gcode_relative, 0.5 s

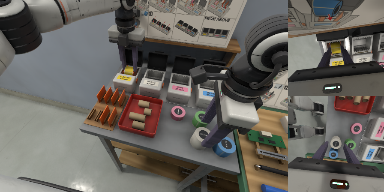R 356 -121 79, 0 0 -100, 100 -6 0, 66. L 617 184 63, 0 0 -100, -6 -100 0, 40. Base. Head 12 49. Camera 147 17 427, 65 14 -75, 21 -98 0

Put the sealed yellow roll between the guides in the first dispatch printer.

T2 G91 G1 X0.1 Y0.1 Z1.5 A0.0 B0.0 C0.0 S54.9
